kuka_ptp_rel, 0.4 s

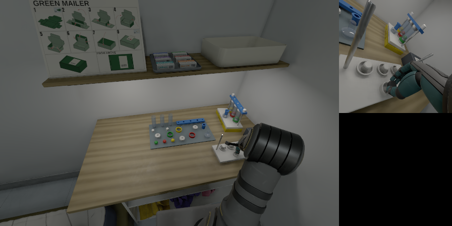R joints 37 24 -4 118 17 1 -16, 420 -286 61, -1 0 -100, 76 -65 -1, 15, tips 14 25 104, 18 51 105, 4 53 105. Torso joints 527. Base. Camera 24 149 709, 76 -8 -64, -10 -99 0

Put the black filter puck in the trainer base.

PTP_REL {A1 0.27, A2 0.60, A3 0.40, A4 -0.08, A5 0.00, A6 -0.56, A7 0.00}
GRIP(0.0)
SET_thumb({thumb_x -2.1, thumb_y -0.5, thumb_z 1.5})
